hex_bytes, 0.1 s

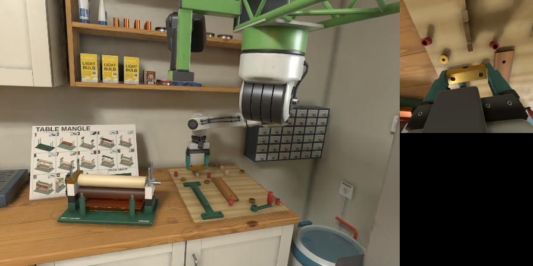R 12 435 1128, 0 100 0, 95 0 30, 80. Base. Camera 1423, 1 23 97, 100 -6 0

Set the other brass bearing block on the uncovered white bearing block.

7887587AF80080272A453800800800
